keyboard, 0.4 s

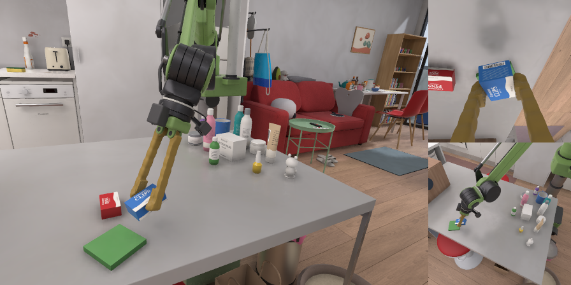R -116 246 397, -28 91 -31, 74 0 -67, 39. Camera 328, 2 32 95, 100 -5 0

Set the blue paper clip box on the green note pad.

> a31 f16 s28 k10 q8 j7 x5
